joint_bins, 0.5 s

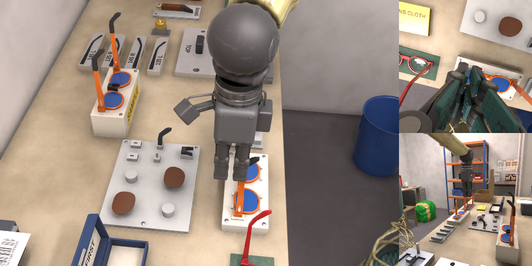R joints 126 -2 62 93 -51 -65 69, 624 253 143, 0 0 -100, 13 -99 0, 6. Torso joints 514. Camera 566 748 684, 16 -71 -69, -97 -24 2

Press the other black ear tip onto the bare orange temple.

129 129 129 128 130 127 127 36 128
